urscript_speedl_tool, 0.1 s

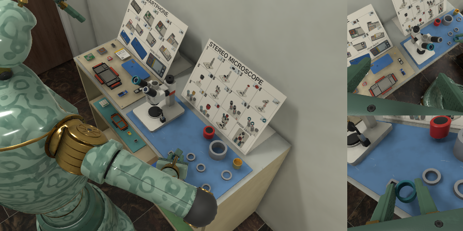R 12 1084 619, 18 58 80, 98 0 -21, 32. L -304 642 965, 61 79 4, -13 14 -98, 110. Base. Camera 1139, 0 80 61, 100 0 0

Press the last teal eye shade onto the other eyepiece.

speedl(in_tool([0.000, 0.000, 0.000, 0.00, 0.00, 0.00]), a=5) # right
rq_move(204) # right
speedl(in_tool([0.000, 0.000, 0.000, 0.00, 0.00, 0.00]), a=5) # left
rq_move(0) # left
set_base([0.000, 0.000, 0.00])
